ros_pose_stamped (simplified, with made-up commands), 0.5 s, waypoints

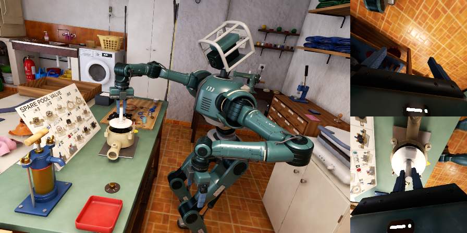R 544 -24 1023, 0 0 -100, -99 -11 0, 17. L 281 403 853, 0 0 -100, 0 100 0, 110. Base. Camera 602 989 1437, -30 -87 -38, -95 27 12
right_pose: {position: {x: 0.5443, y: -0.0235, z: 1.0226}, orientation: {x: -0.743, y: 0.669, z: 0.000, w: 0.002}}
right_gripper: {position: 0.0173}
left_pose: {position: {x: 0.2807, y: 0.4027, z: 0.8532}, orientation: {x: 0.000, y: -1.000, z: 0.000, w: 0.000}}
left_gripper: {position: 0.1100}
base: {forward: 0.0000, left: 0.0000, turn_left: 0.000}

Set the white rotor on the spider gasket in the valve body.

right_pose: {position: {x: 0.5443, y: -0.0235, z: 1.0066}, orientation: {x: -0.748, y: 0.664, z: -0.003, w: 0.005}}
right_gripper: {position: 0.0073}
left_pose: {position: {x: 0.2805, y: 0.4027, z: 0.8536}, orientation: {x: 0.000, y: -1.000, z: 0.000, w: 0.000}}
base: {forward: -0.0005, left: -0.0002, turn_left: 0.000}
